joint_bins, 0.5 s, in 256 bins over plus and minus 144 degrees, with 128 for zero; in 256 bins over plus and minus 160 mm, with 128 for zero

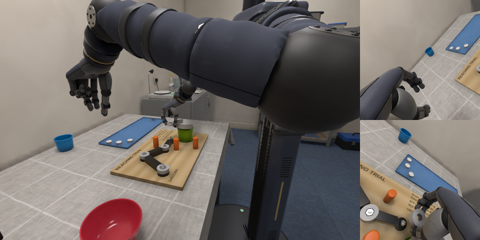R joints 58 52 -103 138 16 -100 119, 357 -204 868, 0 0 -100, 89 -46 0, 31, tips 15 22 124, 24 67 125, 6 68 125, -10 43 56, -22 42 51. L joints 52 66 -42 115 80 -63 2, 520 240 1074, 10 -9 -99, -76 64 -14, 35, tips 15 -21 125, 24 -72 126, 6 -72 126, -10 -40 66, -21 -39 60. Torso joints 742. Base. Camera 320 685 1185, -2 -95 -32, -100 2 -2

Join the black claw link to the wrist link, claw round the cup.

128 124 129 122 131 128 126 42 128 128 128 128 128 128 128 128 128 128 128 128 128 128 128 128 128 128 128 128 128 128 94 128 128 128 128 128 128 128 128 128 128 128 128 128 128 128 128 128 128 128
